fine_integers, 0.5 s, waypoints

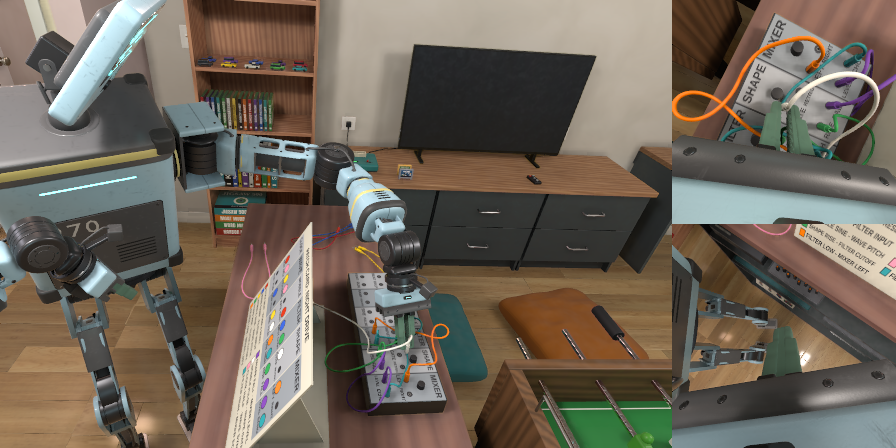R 288 9 186, -16 50 -85, 95 30 0, 0. L 606 488 80, 47 -13 -88, -27 -96 0, 9. Base. Camera 1005 -9 781, -68 48 -55, 54 84 7
28803,865,18560,-15714,-21480,-4450,0,60558,48811,7997,29507,-4034,7596,872,0,0,0

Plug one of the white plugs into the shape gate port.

28811,881,18555,-15716,-21479,-4446,32,59987,47866,8086,29508,-4053,7581,0,4,-2,-3
